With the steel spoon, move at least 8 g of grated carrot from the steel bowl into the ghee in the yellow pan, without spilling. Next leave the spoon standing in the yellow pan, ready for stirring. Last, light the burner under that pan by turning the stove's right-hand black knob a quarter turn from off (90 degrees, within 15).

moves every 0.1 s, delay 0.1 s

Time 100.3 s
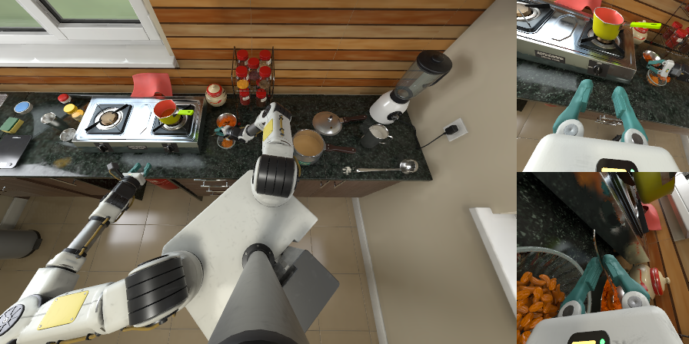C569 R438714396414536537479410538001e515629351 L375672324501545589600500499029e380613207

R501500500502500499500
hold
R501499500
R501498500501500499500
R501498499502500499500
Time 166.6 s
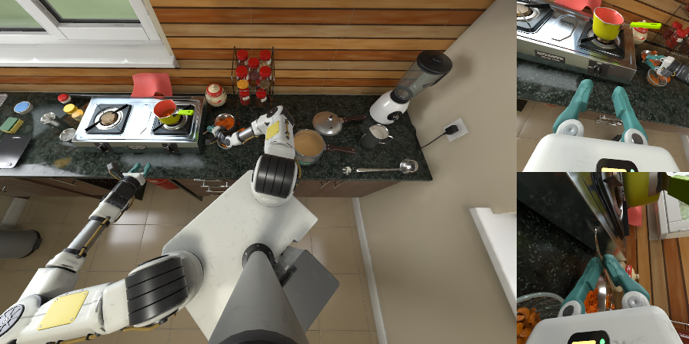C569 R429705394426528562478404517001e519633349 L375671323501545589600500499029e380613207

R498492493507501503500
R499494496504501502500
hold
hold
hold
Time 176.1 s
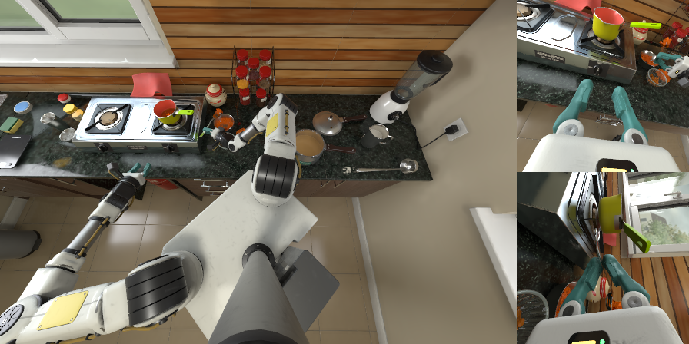C569 R429688382414514549481402495001e521616353 L375671324501545589600500499029e380613207

R498459496501495500500e512469500
R493460497e506472500 Le500500501
R488461498500498501500e498473500
R481464498500499501500e494477500
R475466498
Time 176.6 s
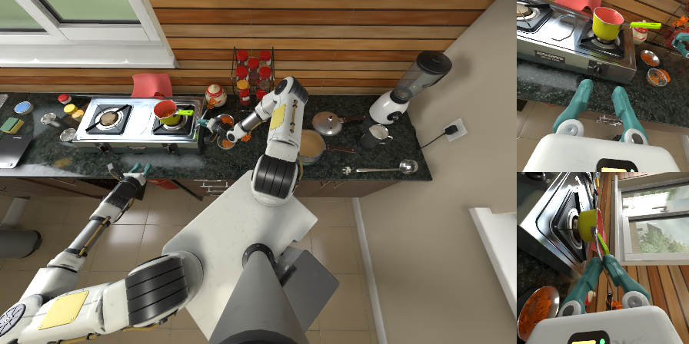C569 R426669381411513544482402494001e523601353 L375672324501545589600500499029e380613207

R469471498500501500500
R465478498
R461486498500502501500
R458493498499502501500
R456498497
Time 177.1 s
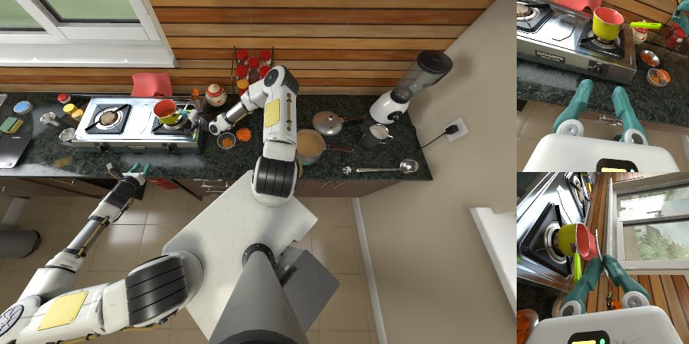C569 R408657380412513545483402494001e510598354 L375671324501545589600500499029e380613207

R454500498499502500500
R453501497499502501500
R453501497498502501500
R456502497497502501500
R459503496494502503500
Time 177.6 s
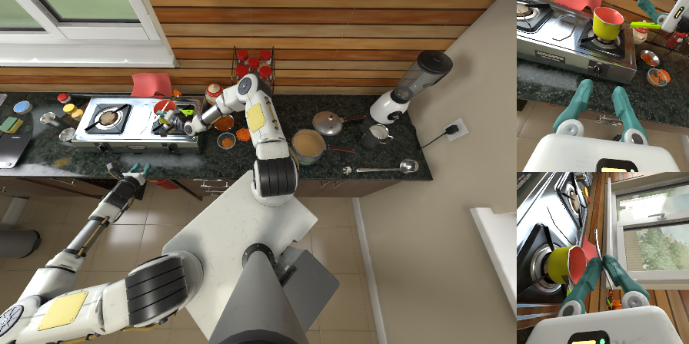C569 R383658380413513547484401498001e490605352 L376671323501545589600500499029e381613207

R463503496491501505500
R467503496489500507500
R471502497486500509500
R475501499483501511500
R482499504481503513500
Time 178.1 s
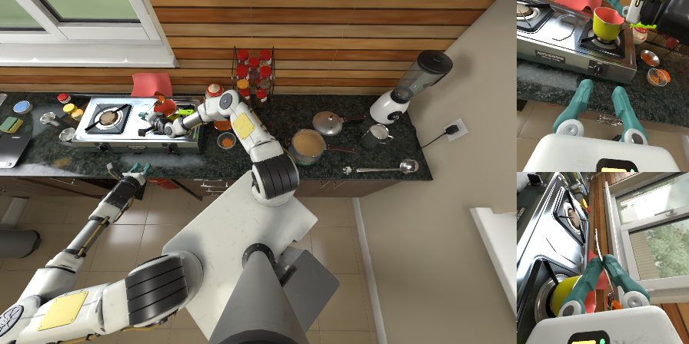C569 R364659378412512545496402518001e478616346 L376671323501545589600500499029e381613207

R489495509479504515500
R498491515478506517500
R505488519476508519500
R510488524475510520500
R513488528475511520500
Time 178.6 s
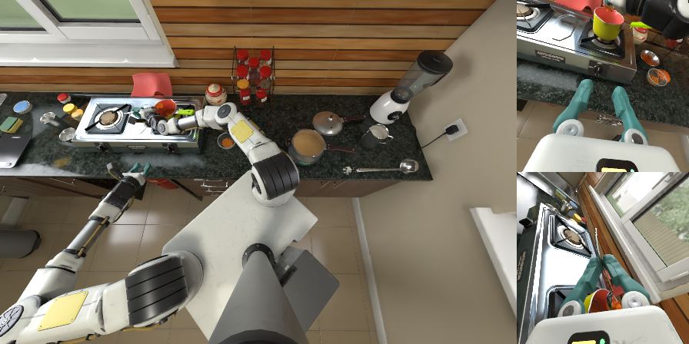C569 R360655385414505551527420553001e477624344 L376671323501545589600500499029e381613207

R515489530475512521500
R517489531475513521500
R519490532475514521500
R521493532475515521500
R524496531475515522500
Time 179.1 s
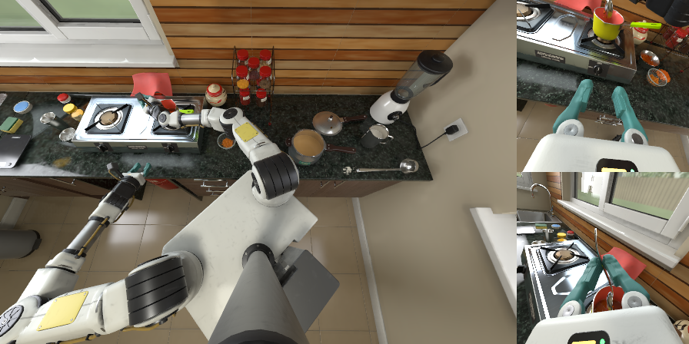C569 R368650401426502568563466570001e479628343 L376671323501545589600500499029e381613207

R527499530476513523500
R530504527477512524500
R531508524478511524500
R529511520480510523500
R525512516483509520500
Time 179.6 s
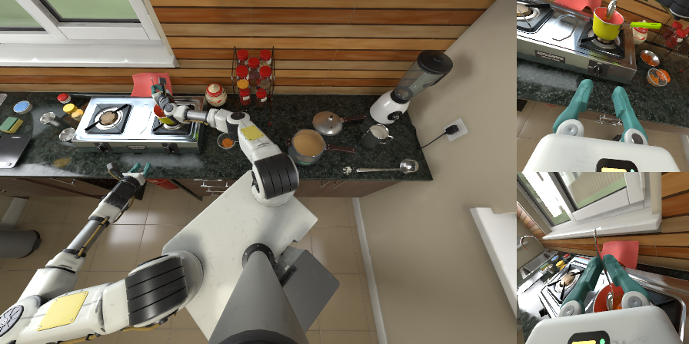C569 R382653416441506581579525556001e484634343 L376671323501545589600500499029e381613207

R518510510488506515500
R512506506492504510500
R506502502496502505500
hold
hold
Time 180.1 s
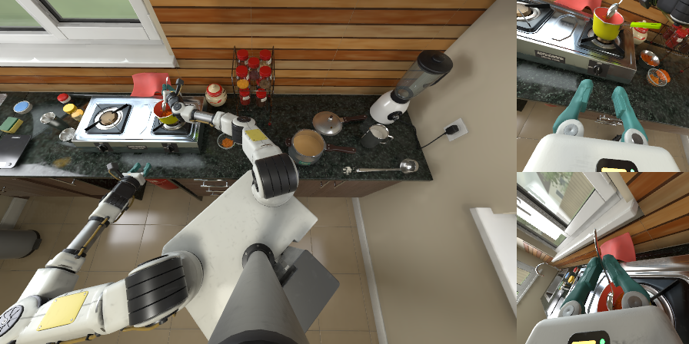C569 R388656420446509584576549543001e486637343 L376671323501545589600500499029e381613207

hold
R498495497503499497500
R495489494506498493500
R489482490511496487500
R483476486515494482500
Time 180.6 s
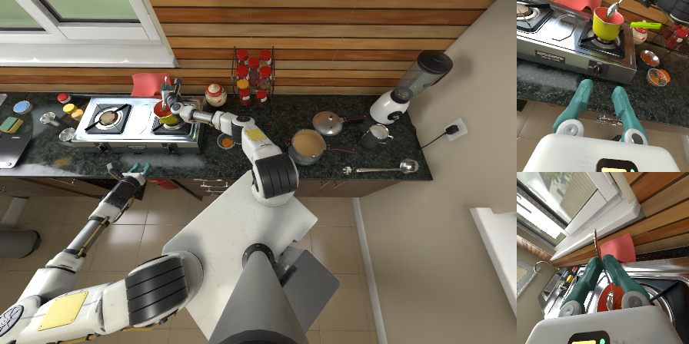C569 R386654419445508583578541547001e485635343 L376671323501545589600500499029e381613207

R476475480519492477500
R473475475523491473500
R472480471525490472500
R472485469526489473500
R474491467527488475500
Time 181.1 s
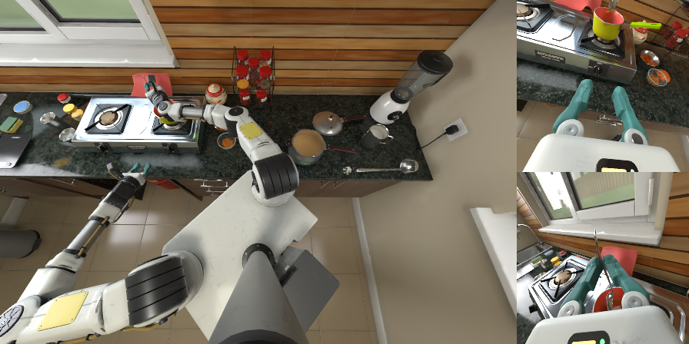C569 R373643407436503576575483564001e480625345 L376671323501545589600500499029e381613207

R478497468528487476500
R485502469527487478500
R495505471526489480500
R508508475524491482500
R519509479523493484500e520494511
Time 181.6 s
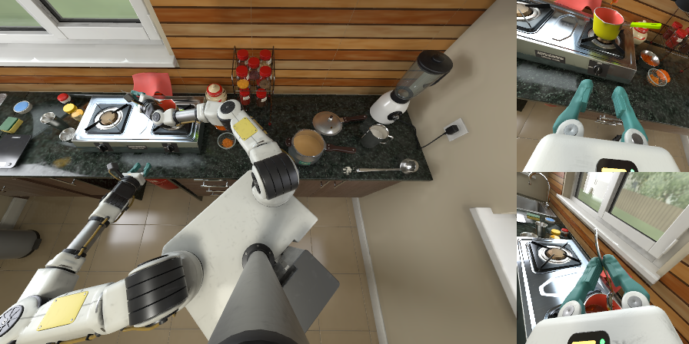C569 R365644391421499562544428554001e480619347 L376671323501545589600500499029e381613207

R530509483521495487500
R537508487519497490500
R541508491515498492500
R543508495511498493500
R545507498507498495500
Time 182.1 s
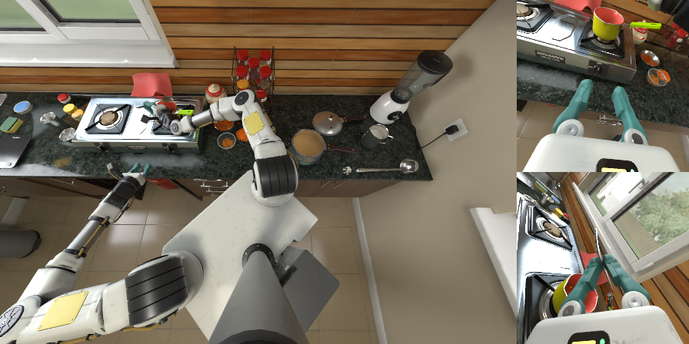C569 R381649384417497555523407528001e496614353 L376671323501545589600500499029e381613207

R546506500
R546505502499499499500
R546504503496499500500
R546504504495498500500
R545504504495498500500
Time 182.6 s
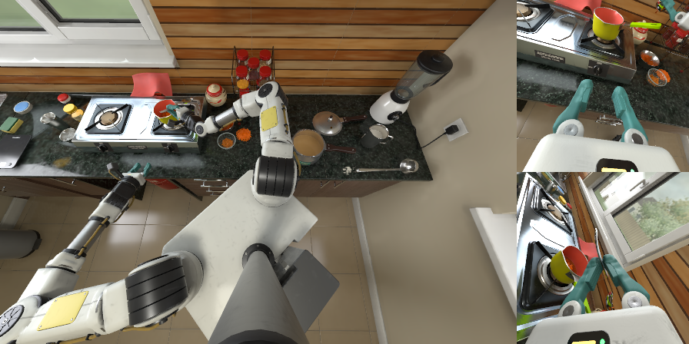C569 R404653384415500553517405527001e517610354 L376671323501545589600500499029e380613207

R541508504494499501500
R534511505492499503500
R526516506489498504500
R519520507487498505500
R514524508486499506500
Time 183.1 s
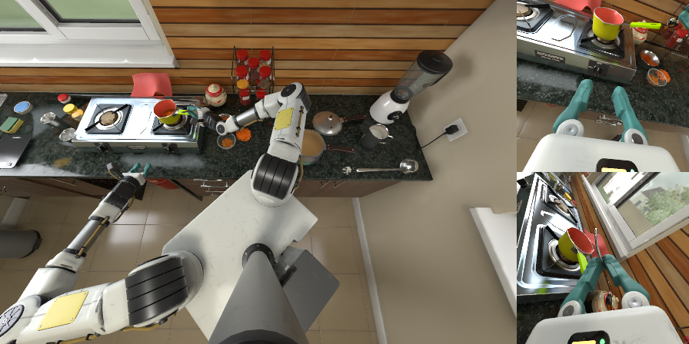C569 R422659387414505550519411541001e530612351 L375671324501545589600500499029e380613207

R512527509485499506500
R511529510484499506500
R510529511484499506500
R509526510486499506500
R508523508488499505500
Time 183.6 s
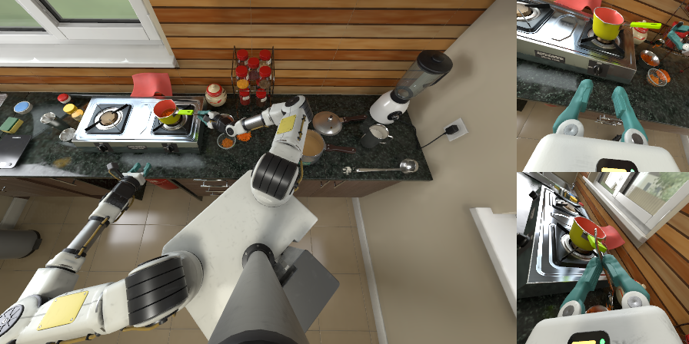C569 R427674392412508546527428564001e532623349 L375671324501545589600500499029e380613207

R506518505492499503500e497510498
R503513504496500502500
R502514503497500501500
R501518503496500502500
R501521504496500502500
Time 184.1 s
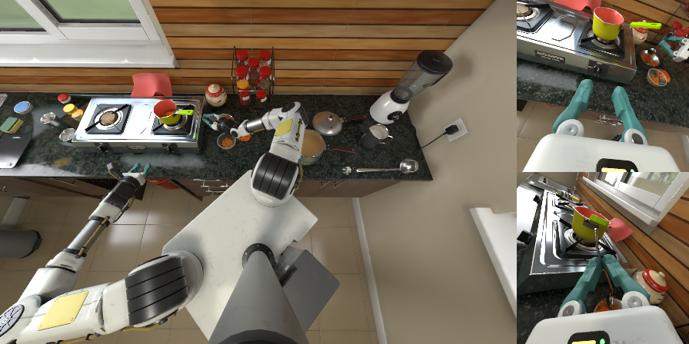C569 R429684395411509544530438573001e529628349 L375671324501545589600500499029e380613207

R501520504497501501500
R501519502499502500500
R499516500502502500500
R499513501504503500500
R499510503504503500500
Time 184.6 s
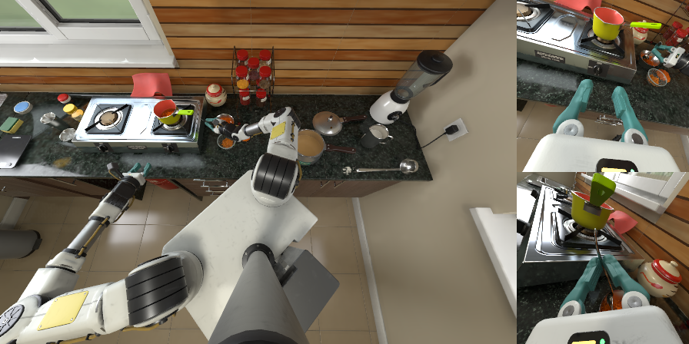C569 R429694397411508546532439573001e523634347 L375671323501545589600500499029e380613207

R500507506505504500500
R500504508506505500500
R503502508505505500500
R506502507504504500500e499507496
R509502506504503500500e501507496
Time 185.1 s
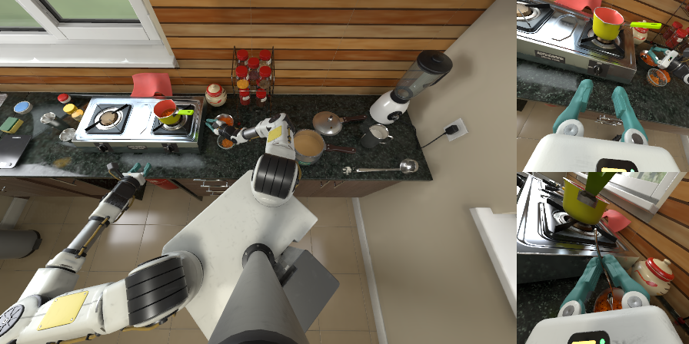C569 R429698400415504553537434565001e520639346 L375671323501545589600500499029e380613207

R510501505504502500500e502505497
R511499503503501499500
R510497500501499499500
R507490497499497498500
R505484495498496498500
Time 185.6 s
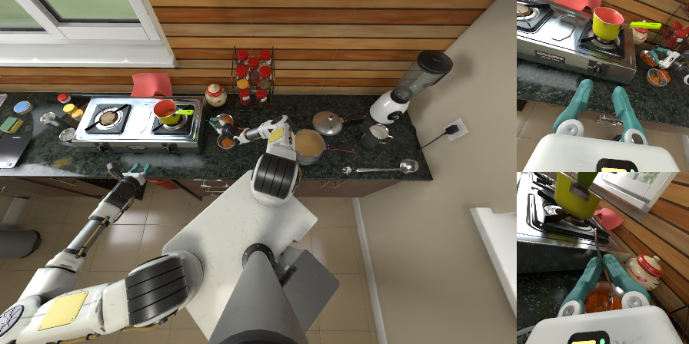C569 R434697402416503554537431562001e524638346 L375671323501545589600500499029e380613207

R502480492497495498500
R500479490497494498500
R496479486497494497500
R492481483498494497500
R492484484499495498500
